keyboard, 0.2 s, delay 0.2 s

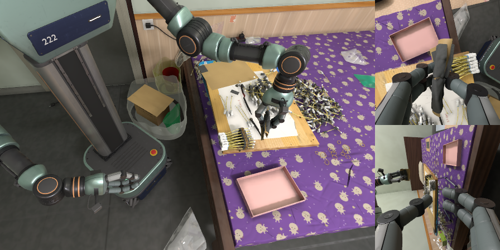R -171 632 235, 91 33 25, -30 95 -12, 15, tips 0 -17 143, 12 15 145, -12 15 145. L 283 554 410, -4 98 -19, -98 0 18, 0, tips 0 10 147, 12 -6 148, -12 -7 148. Camera 1390, 1 81 59, 100 -1 0

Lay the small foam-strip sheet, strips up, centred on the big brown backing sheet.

R> d20 r4 w4 i8 e2 j1 z9 L> a11 f2 s11 i1 e7 x1
